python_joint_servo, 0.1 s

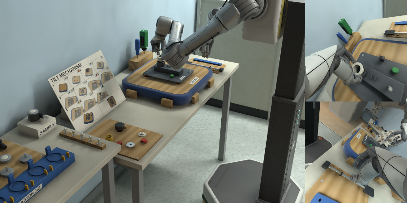R joints 24 69 -50 107 100 -51 -68, 465 -337 96, 0 1 -100, 0 100 1, 28, tips 15 29 134, 26 72 135, 6 73 135, -11 43 71. L joints 44 21 -56 95 34 -74 35, 623 -21 167, -14 6 -99, -82 56 15, 21, tips 14 -24 134, 17 -74 135, 7 -49 68, -11 -47 60. Torso joints 869. Base. Camera -458 1999 1116, 43 -77 -48, -87 -49 0
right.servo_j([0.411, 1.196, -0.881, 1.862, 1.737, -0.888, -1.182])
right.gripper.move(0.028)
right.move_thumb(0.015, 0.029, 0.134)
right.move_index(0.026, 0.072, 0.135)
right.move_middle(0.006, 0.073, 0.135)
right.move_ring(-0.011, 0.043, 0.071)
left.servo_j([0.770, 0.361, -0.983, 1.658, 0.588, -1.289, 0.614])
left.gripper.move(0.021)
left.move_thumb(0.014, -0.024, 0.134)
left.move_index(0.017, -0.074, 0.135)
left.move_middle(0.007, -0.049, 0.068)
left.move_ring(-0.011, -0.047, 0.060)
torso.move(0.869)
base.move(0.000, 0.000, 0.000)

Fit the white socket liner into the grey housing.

right.move_middle(0.006, 0.072, 0.135)
right.move_ring(-0.011, 0.043, 0.072)
left.servo_j([0.770, 0.361, -0.983, 1.656, 0.588, -1.288, 0.613])
left.gripper.move(0.006)
left.move_thumb(0.013, -0.038, 0.131)
left.move_index(0.019, -0.061, 0.132)
left.move_middle(0.007, -0.049, 0.067)
